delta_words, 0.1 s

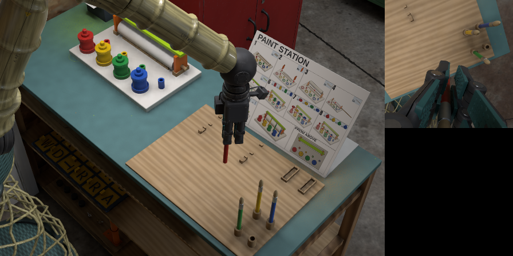R 102 1091 983, 0 100 -1, 8 -1 -100, 11. Base. Camera 1407, 0 73 68, 100 0 0

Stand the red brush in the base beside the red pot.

R left 28 down 4 away 50 tipaway 0 close 11 B500500500
